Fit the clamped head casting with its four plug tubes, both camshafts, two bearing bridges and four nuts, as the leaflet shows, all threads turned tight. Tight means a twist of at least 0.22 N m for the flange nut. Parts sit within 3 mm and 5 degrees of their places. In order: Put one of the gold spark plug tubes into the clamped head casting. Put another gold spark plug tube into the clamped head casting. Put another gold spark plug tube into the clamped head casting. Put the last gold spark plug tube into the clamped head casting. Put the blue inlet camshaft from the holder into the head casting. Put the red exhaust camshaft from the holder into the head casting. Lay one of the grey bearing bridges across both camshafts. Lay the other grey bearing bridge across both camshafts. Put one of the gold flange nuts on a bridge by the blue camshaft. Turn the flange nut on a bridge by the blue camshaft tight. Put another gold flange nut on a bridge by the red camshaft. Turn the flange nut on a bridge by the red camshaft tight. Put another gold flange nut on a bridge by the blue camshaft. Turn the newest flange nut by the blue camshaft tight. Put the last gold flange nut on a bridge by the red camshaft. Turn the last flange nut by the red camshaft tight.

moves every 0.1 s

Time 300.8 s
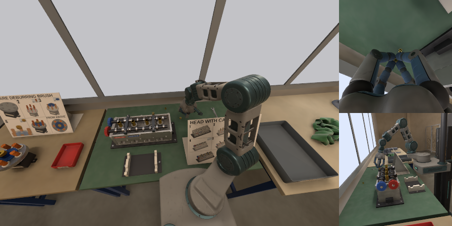C550 R531659385499596529400498503009t500486657i514500657m500514657r488500657e557555311 E494549

R469476486503462491500
R469476484502462490500m501484492
R468476482501462489500i484500491m501484491
R467478480501461490500m501484491
R466479478501461490500m501484491
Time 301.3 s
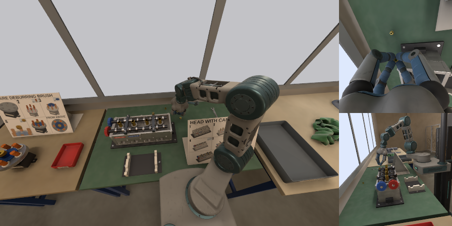C550 R514646376494595531424516437009t500486657i514500657m500514657r488500657e556552303 E494549

R466480475501461491500m502484492
R465482473501462491500m502484492
R466484472500463491500t500509496m502484492
R467486472498464491500m502484491
R469489473495466491500m502484491
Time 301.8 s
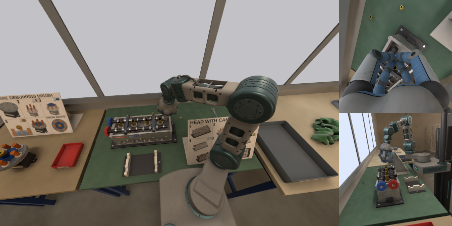C550 R496636362489596526488525404009t500486657i514500657m500514658r488500657e554551300 E494549

R471492473493468491500m502484491
R473496474492470492500m502484491
R475499475491472492500m502484491
R480502479492476493500m502484491
R483505483493480494500m502484491
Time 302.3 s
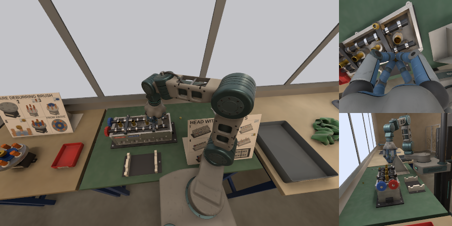C550 R481633347495600508546510412009t500486657i514500657m500514657r488500657e543552305 E494549

R489509487494484496500m502484491
R492511491496488497500m502484491e489506506
R496510495497492499500m502484491
R499507497499495500500m502484491
R499504499m502484491r512500493
